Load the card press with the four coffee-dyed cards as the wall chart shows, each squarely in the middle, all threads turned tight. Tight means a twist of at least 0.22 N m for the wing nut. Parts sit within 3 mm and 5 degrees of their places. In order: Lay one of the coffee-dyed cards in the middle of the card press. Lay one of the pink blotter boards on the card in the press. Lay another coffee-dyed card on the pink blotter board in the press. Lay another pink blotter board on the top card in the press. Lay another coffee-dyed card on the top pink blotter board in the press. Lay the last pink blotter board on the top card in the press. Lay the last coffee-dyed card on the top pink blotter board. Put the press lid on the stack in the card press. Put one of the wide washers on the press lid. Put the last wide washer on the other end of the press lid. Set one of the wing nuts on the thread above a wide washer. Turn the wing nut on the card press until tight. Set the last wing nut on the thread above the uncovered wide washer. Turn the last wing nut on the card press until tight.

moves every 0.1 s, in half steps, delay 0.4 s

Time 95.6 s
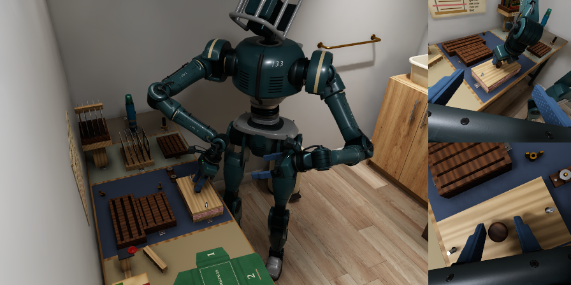C533 R476722515455589491479499598046e441641551 L533678486417542537543506590110e629679515

R445516572501482501500
R448530569500482500500e458506590
R451542563500482500500e466528603
R453552561501482501500e474536602
R462548549500484503500e485528582
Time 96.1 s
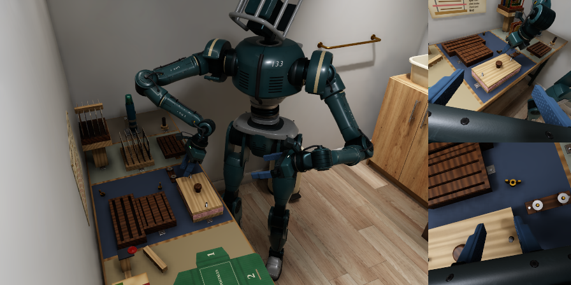C533 R462718533457589484465500594046e427635568 L533677486417542537543506590110e629679515

R473534535499490501500e492514558
R485518519500494500500
hold
hold
R498518496500500500490
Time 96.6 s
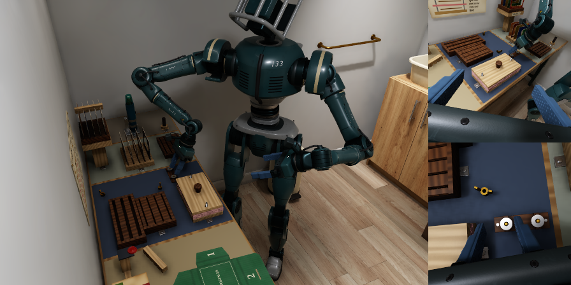C533 R450730548459588477451500587046e419641593 L533677486417542537543506590110e629679515

R497536494
R497540497
R499532499
R500518500
hold
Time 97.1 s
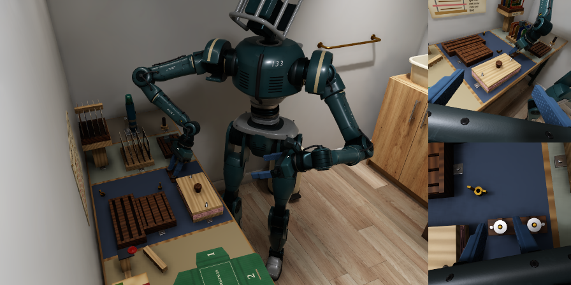C533 R449734549460588476449500586038e418642596 L533677486417542537543506590110e629679515

hold
R500500500500502500464
hold
R500500500500500500500
hold
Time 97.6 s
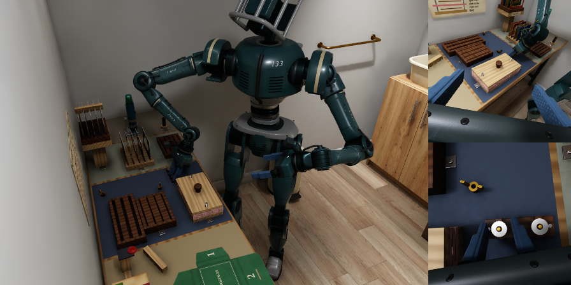C533 R448739549460588476449500586036e420645594 L533677486417542537543506590110e629679515

R500498500
R500490500
R501478499
R507458493500496500500
R514442483500490500500
